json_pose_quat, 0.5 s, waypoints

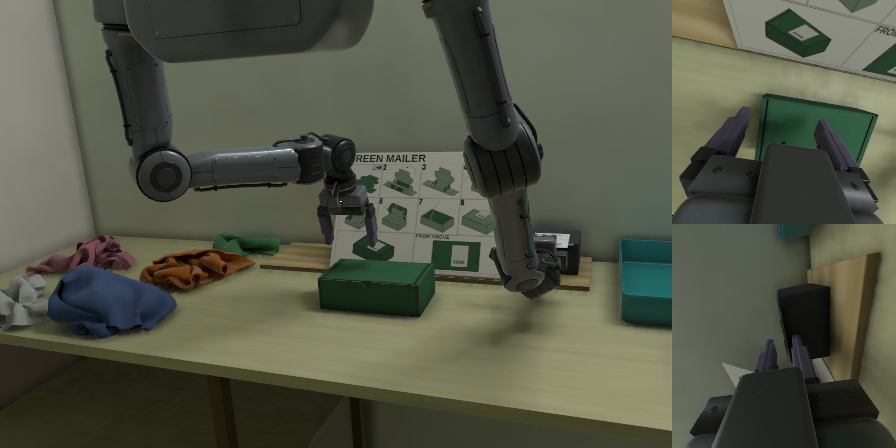R 546 -351 88, 100 -1 -4, -4 0 -100, 24. L 417 54 128, 26 0 -97, 0 -100 0, 94. Base. Camera -816 -460 525, 88 39 -26, 39 -92 -8
{"right": {"position": [0.546, -0.351, 0.088], "rotation": [0.488, -0.507, 0.510, -0.494], "gripper": 0.024}, "left": {"position": [0.417, 0.054, 0.128], "rotation": [0.000, -0.992, -0.002, -0.129], "gripper": 0.094}, "base": [0.000, 0.000, 0.000]}

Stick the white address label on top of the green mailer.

{"right": {"position": [0.547, -0.351, 0.088], "rotation": [0.491, -0.509, 0.508, -0.492]}, "left": {"position": [0.418, 0.054, 0.128], "rotation": [0.000, -0.991, -0.002, -0.132]}}
